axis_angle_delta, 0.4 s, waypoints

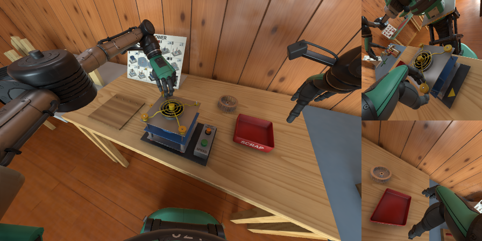R 441 -323 220, 0 0 -100, 82 -57 0, 96, tips 15 -12 123, 21 106 124, 4 106 125, -13 107 122, -28 104 102. L 576 111 166, 1 -2 -100, 73 68 0, 33, tips 15 -23 124, 24 -71 126, 6 -71 125, -10 -40 66, -21 -39 59. Base. Head 4 41. Camera 144 5 480, 65 5 -76, 7 -100 -1

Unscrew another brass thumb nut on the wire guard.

right position: -0.1 0.1 0.0
left position: 0.0 0.1 0.1; rotation: 0.37 0.03 -0.93 2.7; gripper: 3.3; thumb: 0.0 0.0 0.0; ring: 0.0 0.0 0.0; little: 0.0 0.0 0.0
base: 0.0 0.0 0.0
